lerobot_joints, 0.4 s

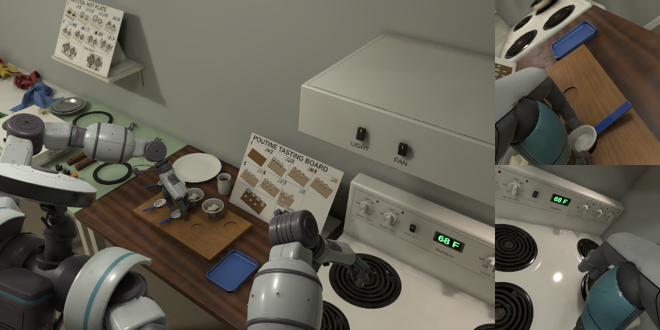R joints 109 122 -55 131 -100 92 -121, 341 -639 327, -1 0 -100, 63 -78 0, 119, tips 21 -14 152, 30 130 154, 6 130 155. L joints 128 37 -117 95 135 -50 -69, 686 46 43, 0 0 -100, 26 97 0, 21, tips 21 -29 153, 22 -86 155, 9 -55 79. Torso joints 453. Camera -456 -780 1248, 74 34 -58, 41 -91 -1
{"right_j1.pos": 109.4, "right_j2.pos": 121.7, "right_j3.pos": -55.0, "right_j4.pos": 131.4, "right_j5.pos": -100.3, "right_j6.pos": 92.0, "right_j7.pos": -120.7, "right_grip.pos": 100, "right_thumb_x.pos": 21.3, "right_thumb_y.pos": -13.6, "right_thumb_z.pos": 151.9, "right_index_x.pos": 29.9, "right_index_y.pos": 129.6, "right_index_z.pos": 153.6, "right_middle_x.pos": 5.8, "right_middle_y.pos": 130.3, "right_middle_z.pos": 154.5, "left_j1.pos": 127.7, "left_j2.pos": 36.7, "left_j3.pos": -116.6, "left_j4.pos": 95.1, "left_j5.pos": 134.9, "left_j6.pos": -50.5, "left_j7.pos": -69.4, "left_grip.pos": 18, "left_thumb_x.pos": 21.3, "left_thumb_y.pos": -29.2, "left_thumb_z.pos": 153.1, "left_index_x.pos": 22.3, "left_index_y.pos": -86.2, "left_index_z.pos": 155.2, "left_middle_x.pos": 9.0, "left_middle_y.pos": -55.0, "left_middle_z.pos": 79.4, "t1.pos": 452.7}

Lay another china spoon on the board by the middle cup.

{"right_j1.pos": 109.4, "right_j2.pos": 121.8, "right_j3.pos": -54.9, "right_j4.pos": 131.4, "right_j5.pos": -100.3, "right_j6.pos": 92.1, "right_j7.pos": -120.8, "right_grip.pos": 100, "right_thumb_x.pos": 21.2, "right_thumb_y.pos": -13.5, "right_thumb_z.pos": 151.9, "right_index_x.pos": 30.0, "right_index_y.pos": 129.5, "right_index_z.pos": 153.6, "right_middle_x.pos": 5.7, "right_middle_y.pos": 130.2, "right_middle_z.pos": 154.5, "left_j1.pos": 130.0, "left_j2.pos": 37.2, "left_j3.pos": -115.7, "left_j4.pos": 95.3, "left_j5.pos": 135.9, "left_j6.pos": -52.7, "left_j7.pos": -68.5, "left_grip.pos": 20, "left_thumb_x.pos": 21.3, "left_thumb_y.pos": -26.1, "left_thumb_z.pos": 153.2, "left_index_x.pos": 21.8, "left_index_y.pos": -90.0, "left_index_z.pos": 155.2, "left_middle_x.pos": 9.0, "left_middle_y.pos": -54.5, "left_middle_z.pos": 80.8, "t1.pos": 452.2}
